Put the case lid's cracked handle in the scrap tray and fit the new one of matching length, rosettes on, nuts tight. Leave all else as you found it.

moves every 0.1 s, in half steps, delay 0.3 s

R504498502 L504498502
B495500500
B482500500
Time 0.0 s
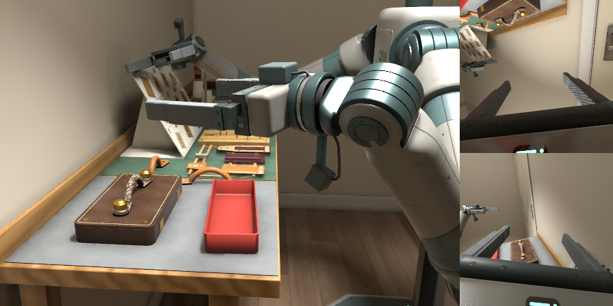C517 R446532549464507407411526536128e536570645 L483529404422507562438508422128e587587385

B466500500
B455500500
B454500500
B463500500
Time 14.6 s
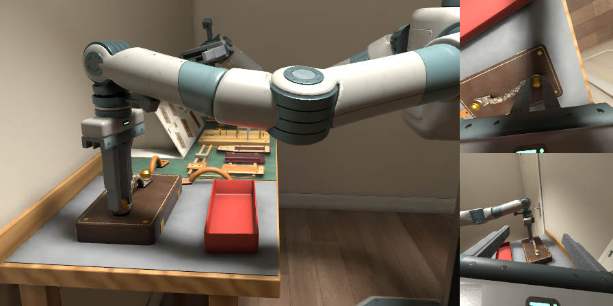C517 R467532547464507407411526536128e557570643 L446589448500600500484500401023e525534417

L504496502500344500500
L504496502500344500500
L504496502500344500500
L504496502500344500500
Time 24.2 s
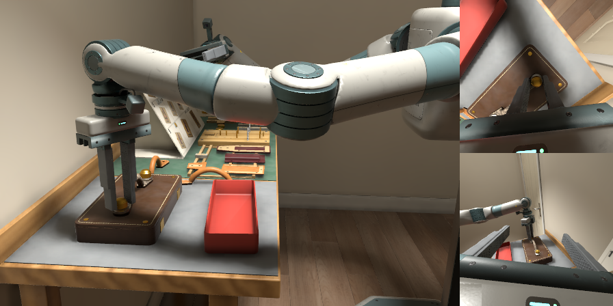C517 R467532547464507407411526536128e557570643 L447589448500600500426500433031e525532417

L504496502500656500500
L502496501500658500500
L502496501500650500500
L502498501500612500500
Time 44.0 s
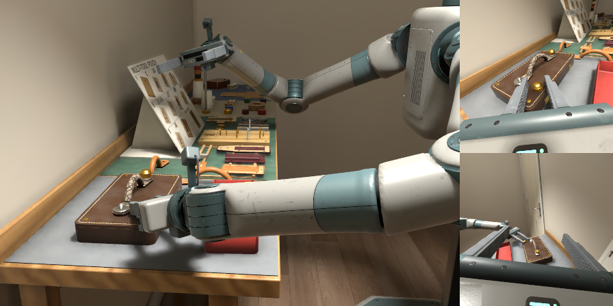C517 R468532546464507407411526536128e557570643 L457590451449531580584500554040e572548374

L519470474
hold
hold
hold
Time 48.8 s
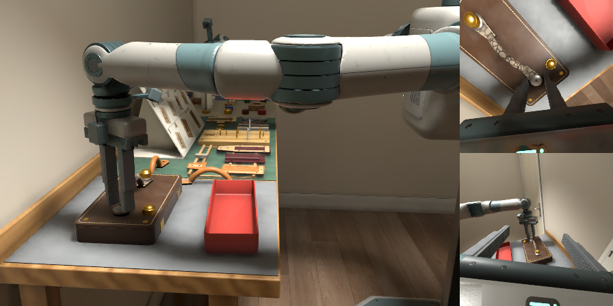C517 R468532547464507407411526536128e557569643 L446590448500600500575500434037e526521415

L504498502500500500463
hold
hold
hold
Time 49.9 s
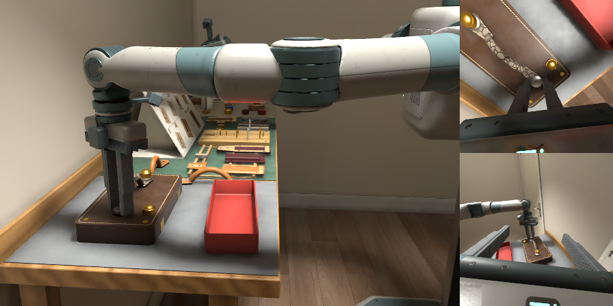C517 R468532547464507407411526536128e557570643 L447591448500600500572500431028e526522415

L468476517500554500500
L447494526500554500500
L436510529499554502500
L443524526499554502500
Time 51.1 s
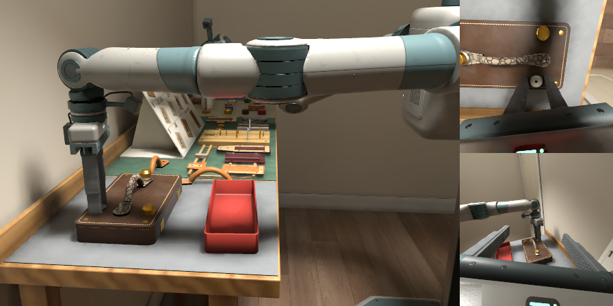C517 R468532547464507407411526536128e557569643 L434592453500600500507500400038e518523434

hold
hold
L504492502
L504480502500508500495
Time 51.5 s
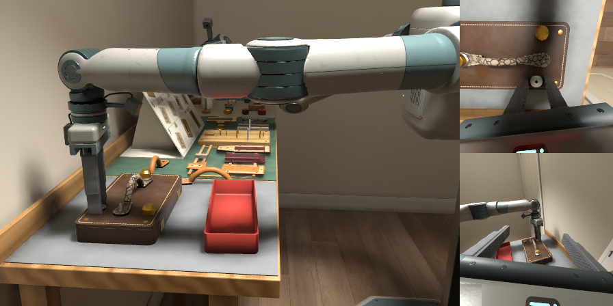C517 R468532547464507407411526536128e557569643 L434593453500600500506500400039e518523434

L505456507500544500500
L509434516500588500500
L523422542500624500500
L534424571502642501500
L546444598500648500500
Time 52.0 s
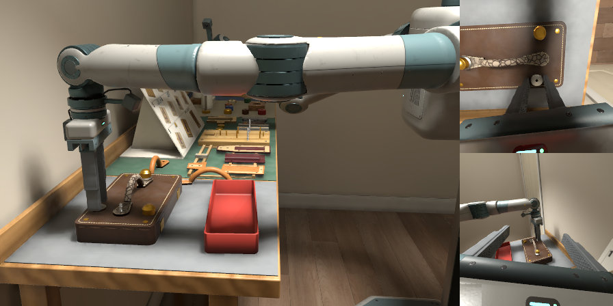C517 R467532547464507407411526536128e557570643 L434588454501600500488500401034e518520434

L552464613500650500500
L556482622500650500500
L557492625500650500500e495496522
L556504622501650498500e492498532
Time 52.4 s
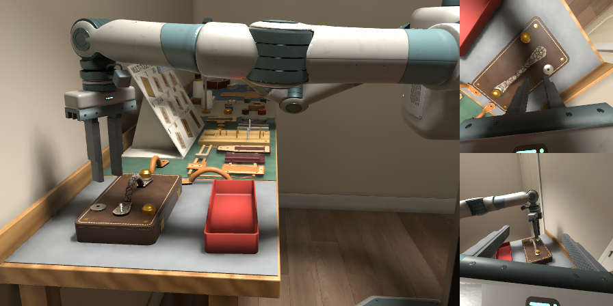C517 R468532547464507407411526536128e557569643 L439579464500600500429500429034e518516432

L553516611501648498500e491506534
L541530584501628498500
L526538553501600498500
L513532526501562498500
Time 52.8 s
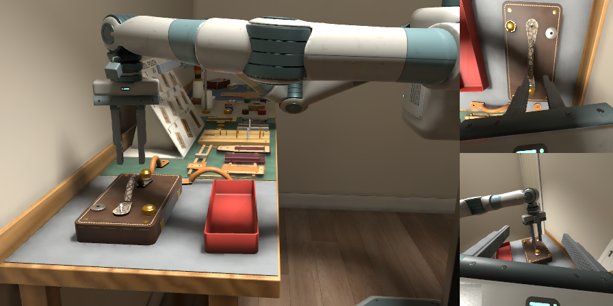C517 R468532547464507407411526536128e557570643 L447578483500600499400500501034e518515434

hold
hold
L504500500502504501500
hold
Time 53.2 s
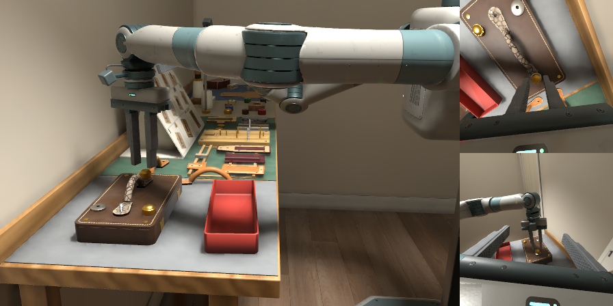C517 R467532547464507407411526536128e557570643 L450584491500600500414500551034e517517437

hold
L503498499500500500500
hold
hold
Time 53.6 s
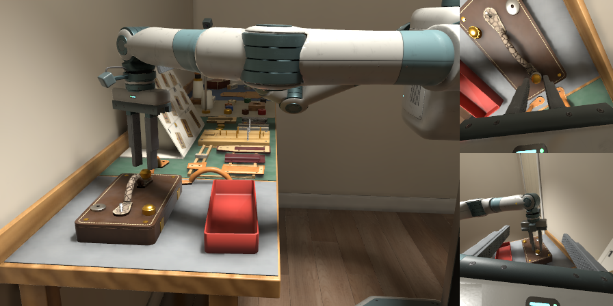C517 R468532547464507407411526536128e557570643 L451584492500600500416500554034e517518437

L502510501500516500500
L502522501500532500500
L502530501500544500500
L503528499500546500500
L503518499500536500500
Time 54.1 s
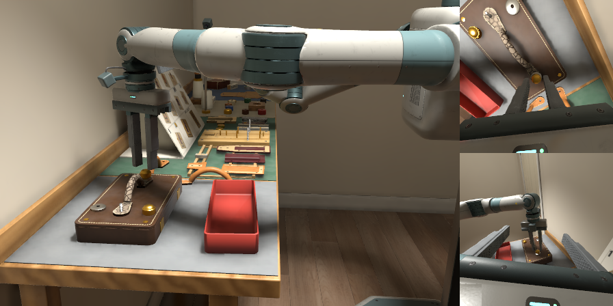C517 R468532547464507407411526536128e557570643 L451584492500600500416500555034e517518437

L503510499
hold
L503500499500502500466
hold
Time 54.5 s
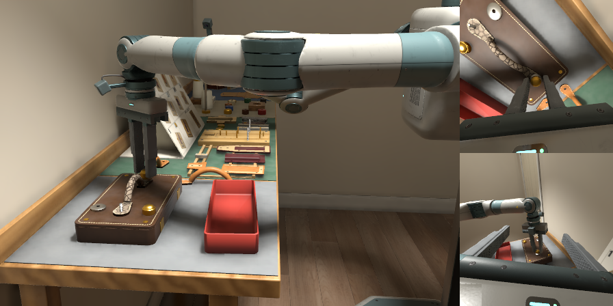C517 R467532547464507407411526536128e557570643 L451589492501600500432500573034e517521437

hold
hold
hold
hold
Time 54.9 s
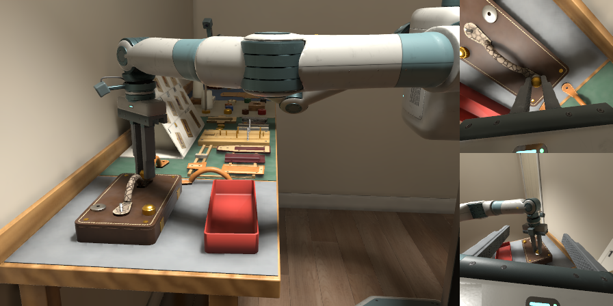C517 R468532547464507407411526536128e557570643 L451589492501600500433501575023e517521437

hold
hold
L503496499
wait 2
L503496499500454500500
L503496499499408502500
L503496499499370502500
L503496499499354502500
L503496499500348500500
L503496499500346500500
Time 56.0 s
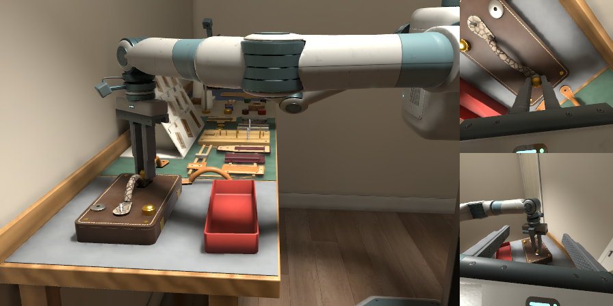C517 R467532547464507407411526536128e557570643 L451589492501600500422501562023e517521437

L503496499500344500500
L503496499500344500500
L503496499500344500500
L503496499500344500500
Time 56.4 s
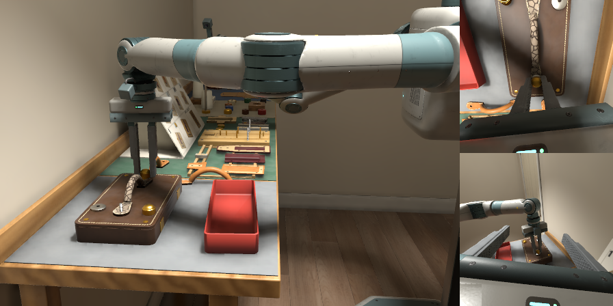C517 R468532547464507407411526536128e557570643 L451589492500600500402500479023e517521437

L501496498500344500500
L501496498498344499500
L501496498498344499500
L501496498498344499500e497496510
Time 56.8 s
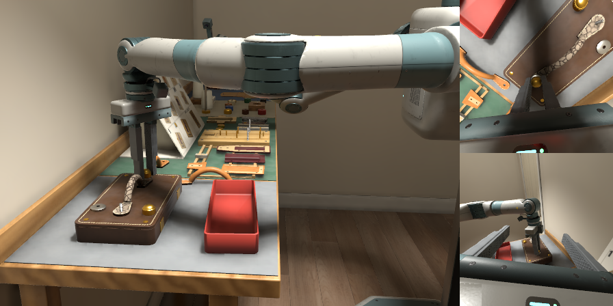C517 R468532547464507407411526536128e557570643 L451589492500600500440500420023e517521437

L501496498497344501500
L501496498497344501500
L501496498498344499500
L501496498498344499500
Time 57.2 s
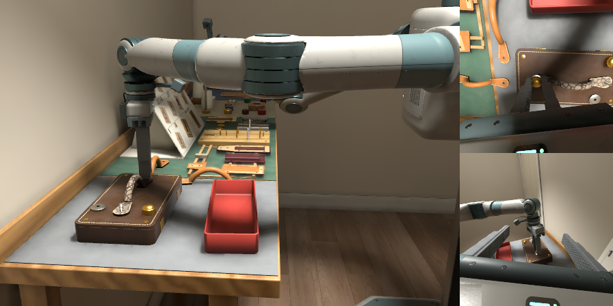C517 R468532547464507407411526536128e557570643 L451589492501600500519500402023e517522437

L503496499498344499500
L503496499498344499500
L503496499498344499500
L503496499498352499500
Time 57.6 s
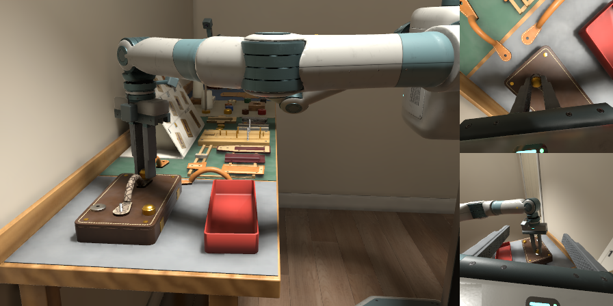C517 R468532547464507407411526536128e557569643 L451589492500600500585500447023e517521437

L503496499500390500500
L503496499500434500500
hold
hold
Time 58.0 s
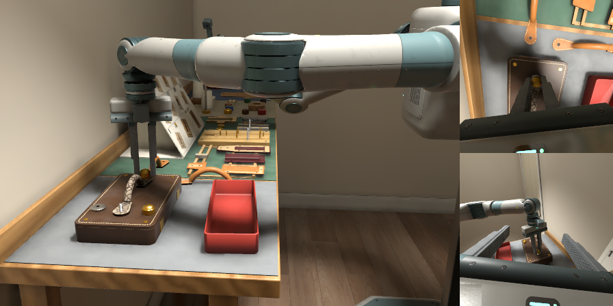C517 R468532547464507407411526536128e557569643 L451589492500600500594500534023e517521437

hold
hold
L503496499500546500510
L503496499500592500508
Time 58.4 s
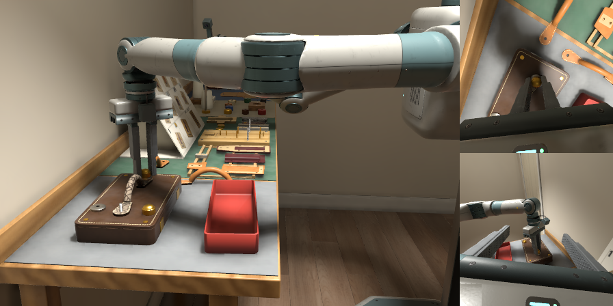C517 R467532547464507407411526536128e557569643 L451589492500600500586500552023e517521437

L503496499500632500500
L503498499500648500500
L503498499500654500500
L503498499500656500500
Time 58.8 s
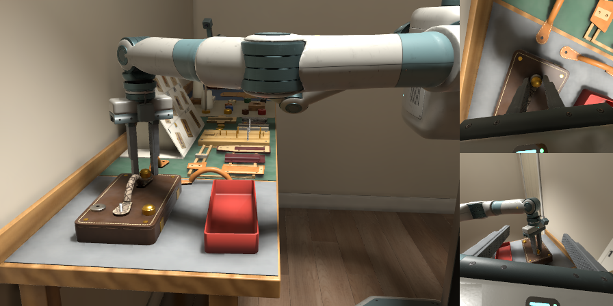C517 R468532547464507407411526536128e557569643 L451589492500600500593500537031e517521437

L503498499500656500500
L502498501500656500500
L502498501502656501500
L502498501502658501500
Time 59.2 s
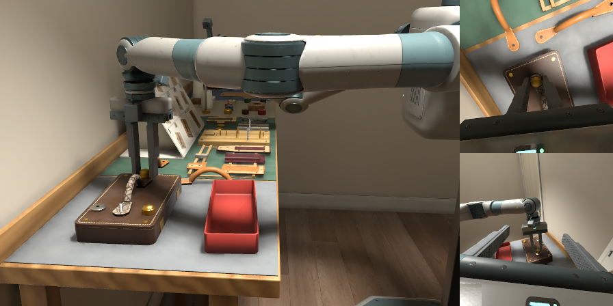C517 R468532547464507407411526536128e557569643 L451589491501600500591499460031e517521437

L503498499502658501500
L503498499500658500500
L503498499500656500500
L503498499500656500500
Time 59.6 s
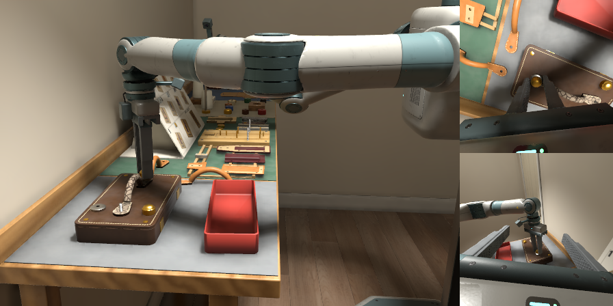C517 R468532547464507407411526536128e557569643 L451589492501600500532500405031e517521437

L503498499502656501500
L503498499502656501500e497496505
L503498499502656501500
L502496501500658500500
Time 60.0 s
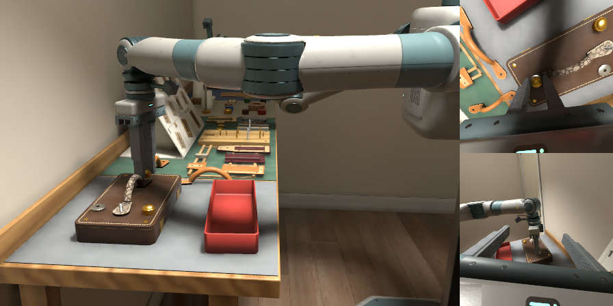C517 R468532547464507407411526536128e557569643 L451589492500600500443500418031e517522437

L503498499500658500500
L503498499500658500500
L503498499500656500500
L503498499500656500500
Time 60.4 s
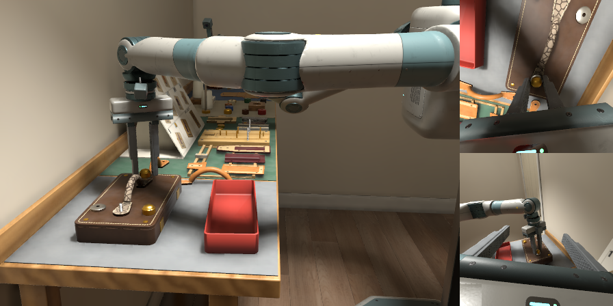C517 R468532547464507407411526536128e558569643 L451589491500600500403500476031e517521437

L503498499500656500500
L502498501500658500500
L502498501500658500500
L502498501500650500500
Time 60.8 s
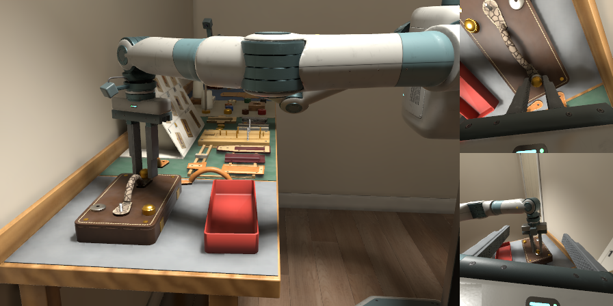C517 R468532547464507407411526536128e558569643 L451589491500600500417500556031e517521437

L503498499500610500500
L503498499500558500481
L503498499500482500500
L503496499500420500500
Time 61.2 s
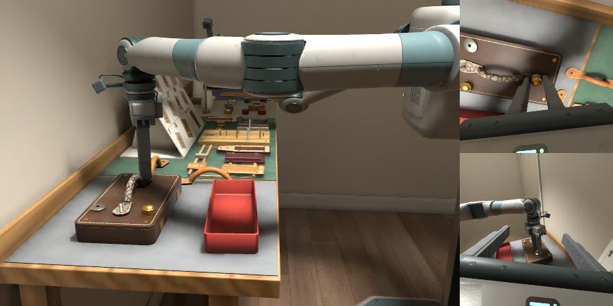C517 R468532547464507407411526536128e558569643 L451589492500600500494500600031e517521437

L503496499500374500500
L503496499500354500500
L503496499500346500500
L503496499500344500500
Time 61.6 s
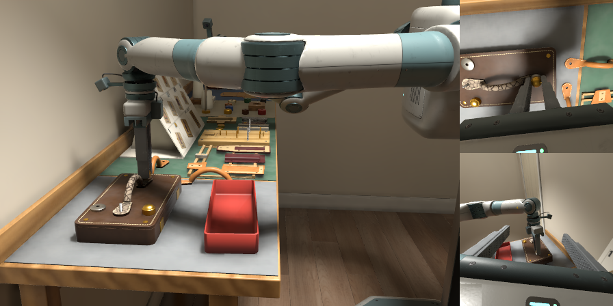C517 R468532547464507407411526536128e558569643 L451589492500600500488500599023e517521437

L503496499500344500500
Re496500498 L503496499500344500500e497496510
L503496499500344500500
L503496499498342499500
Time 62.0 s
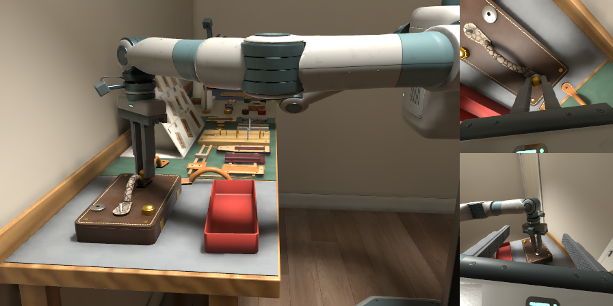C517 R467532547464507407411526536128e558569643 L451589492500600500426500568023e517521437

L503496499498342499500
L503496499498342499500
L503496499500342500500
L503496499500344500500
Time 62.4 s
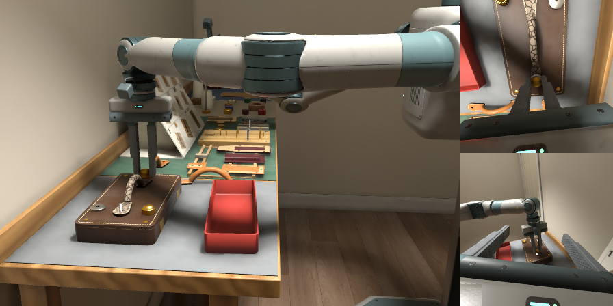C517 R468532547464507407411526536128e557569643 L451589492500600500400500492023e517521437

L503496499500344500500
L503496499500344500500
L504496500500342500500
L504496500500342500500
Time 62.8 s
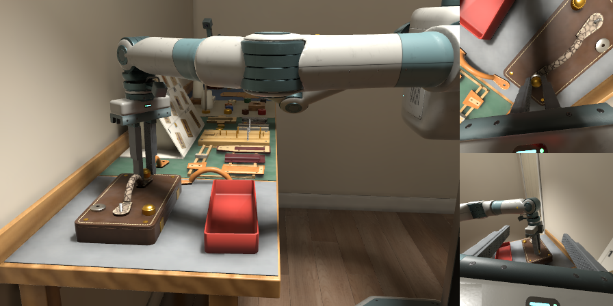C517 R467532547464507407411526536128e557569643 L451589492500600500439500421023e517521437

L504496500500342500500
L504496500500344500500
Re497502496 L504496500500344500500e497496510
L503496499500344500500
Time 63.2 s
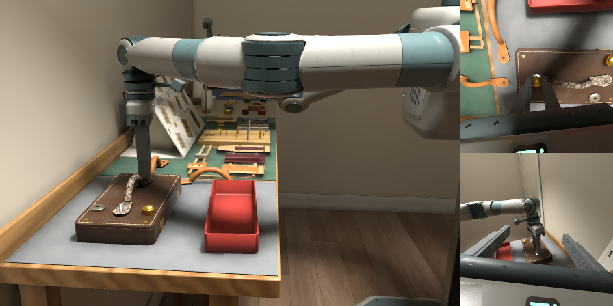C517 R467532547464507407411526536128e557569643 L451589492500600500518500402023e517521437

L503496499500342500500
L503496499500342500500
L503496499500342500500
L503496499500350500500
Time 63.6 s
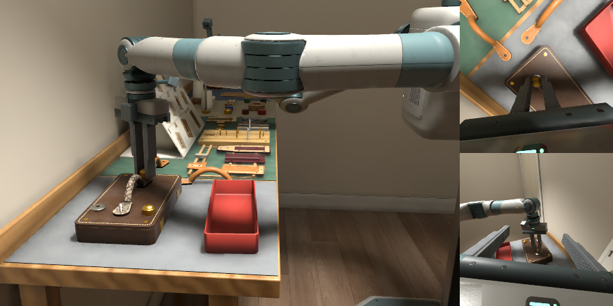C517 R467532547464507407411526536128e557569643 L451589491500600500584500446023e517521437

L503496499500388500500
hold
hold
hold
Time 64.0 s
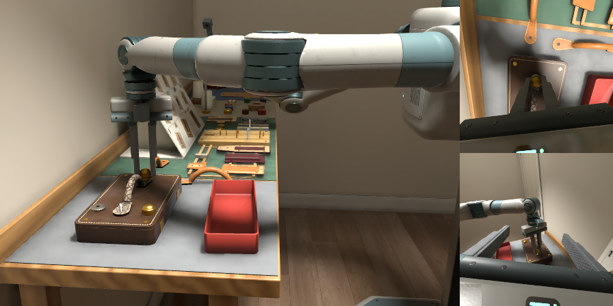C517 R468532547464507407411526536128e557569643 L451589491500600500597500526023e517520437

hold
hold
L502496501500546500510
L502496501500592500508
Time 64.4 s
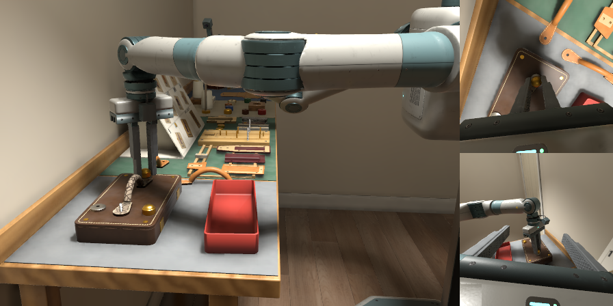C517 R468532547464507407411526536128e557569643 L451589491500600500586500552023e517520437

L502496501500632500500
L503498499500648500500
L503500499500654500500
L503500499500656500500
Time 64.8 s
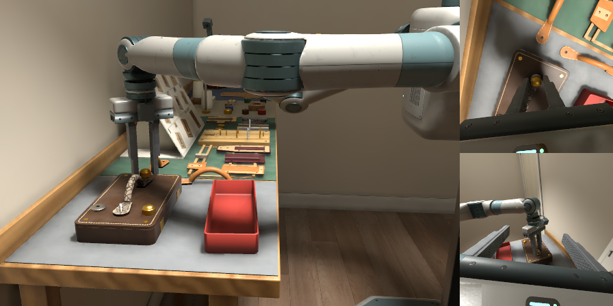C517 R468532547464507407411526536128e557569643 L451589492500600500593500537031e517520437

L503498499500656500500
L503498499500656500500
L503498499500656500500
L503498499500656500500
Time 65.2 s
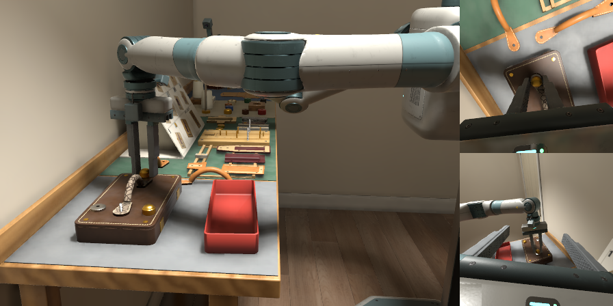C517 R468532547464507407411526536128e557569643 L451589492500600500591500460031e517521437

L502498501500658500500
L502498501500658500500
L502498501502658501500
L503498499502656501500
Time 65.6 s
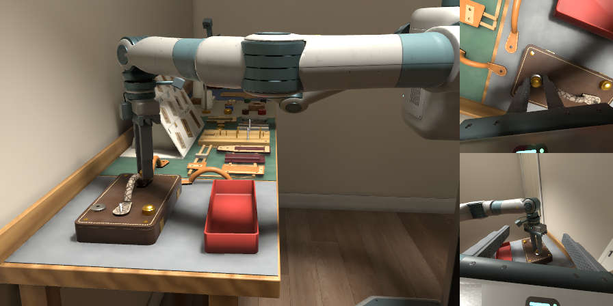C517 R468532547464507407411526536128e557569643 L451589491500600500522500403031e517521437

L503498499502656501500
L503496499500656500500
L503496499500658500500
L502498501500658500500
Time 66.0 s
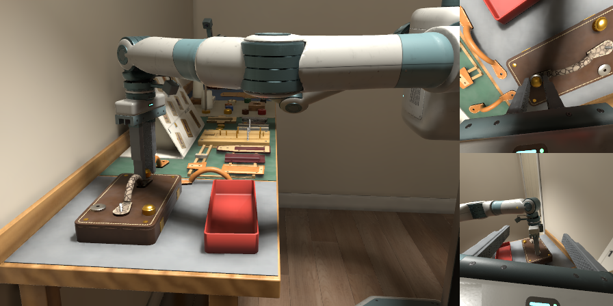C517 R468532547464507407411526536128e557569643 L451589492500600500452500413031e517521437

L502498501500658500500
L503498499500656500500
L503498499500656500500
L503498499500656500500e496496507
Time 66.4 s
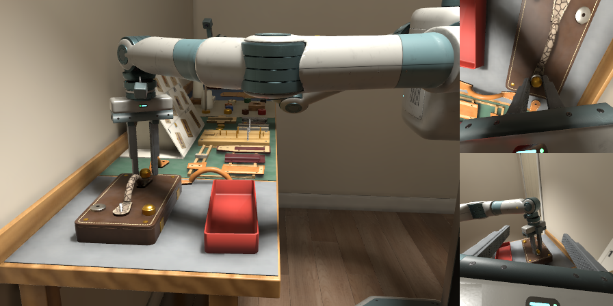C517 R468532547464507407411526536128e557569643 L451589492500600500401500487031e517521437

L503498499500658500500
L503498499500658500500
L503498499500658500500
L503498499500650500500
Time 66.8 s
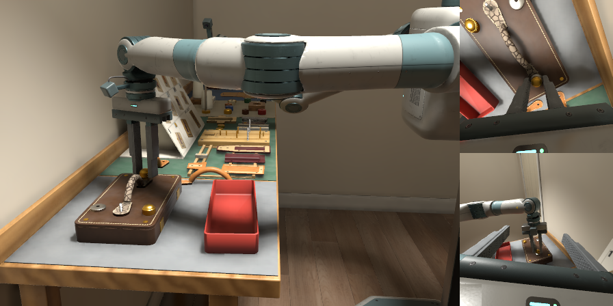C517 R468532547464507407411526536128e557569643 L451589492500600500417500556031e517521437

L503498499500610500500
L503498499500558500481
L503498499500482500500
L503498499500418500500
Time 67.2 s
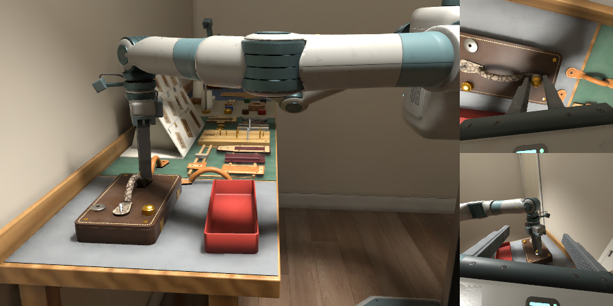C517 R468532547464507407411526536128e558569643 L451589492500600500485500599031e517521437

L503498499500374500500
L502498501500354500500
L503498499500348500500
L503498499500346500500
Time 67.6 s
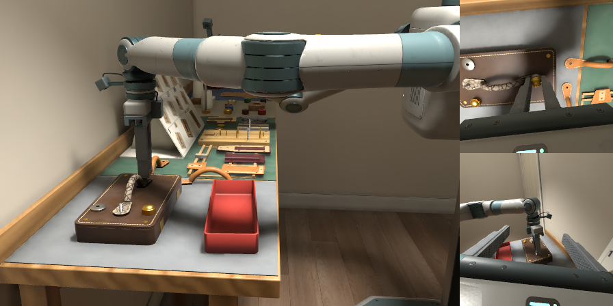C517 R468532547464507407411526536128e558569643 L451589492500600500487500599023e517521437

L503498499500344500500
L503498499500342500500
L503498499500342500500
Re496500498 L503498499500342500500e497496510
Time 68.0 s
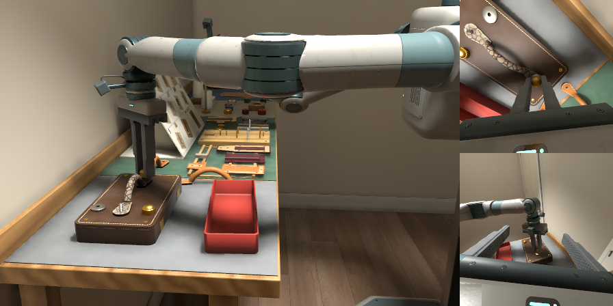C517 R468532547464507407411526536128e558569643 L451589492500600500427500568023e517521437

Re496506491 L503498499500344500500
L503498499500344500500
L503498499500344500500
L503498499500342500500
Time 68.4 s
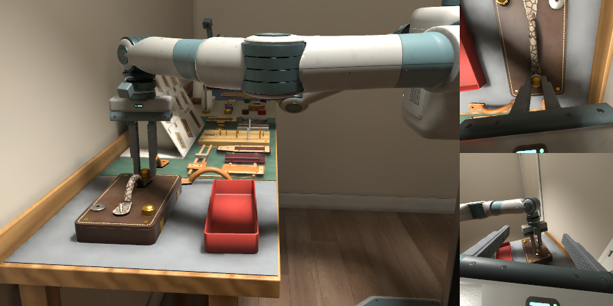C517 R468532547464507407411526536128e557569643 L451589492500600500402500481023e517521437

L503496499500342500500
L503496499500342500500
L503496499500342500500
L503496499500342500500
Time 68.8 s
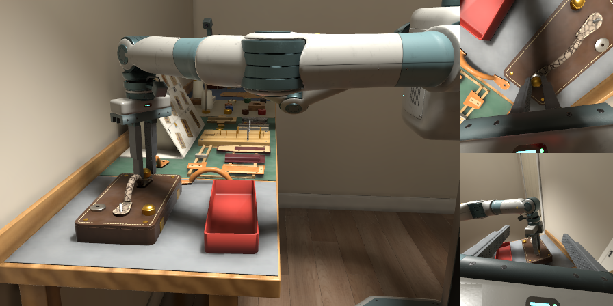C517 R468532547464507407411526536128e557570642 L451589492500600500439500421023e517520437

L503496499500344500500
L504496500500344500500
L504496500500344500500
L504496500500342500500
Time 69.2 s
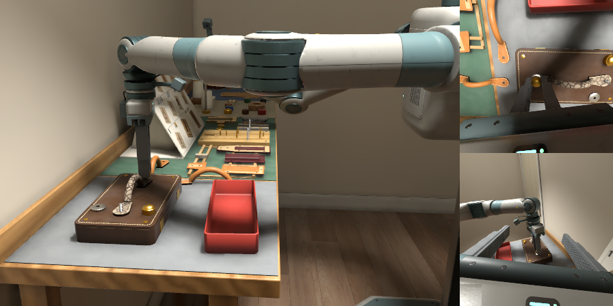C517 R467532547464507407411526536128e557570642 L451589492500600500518500402023e517520437

L503496499500342500500
L503496499500342500500
L503496499500344500500
Re496500495 L502496501500350500500e497496510
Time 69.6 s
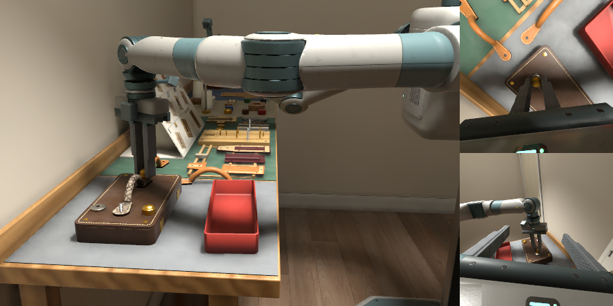C517 R467532547464507407411526536128e557570642 L451589491500600500584500446023e517521437

L502496501500390500500
L502496501500434500500
hold
hold
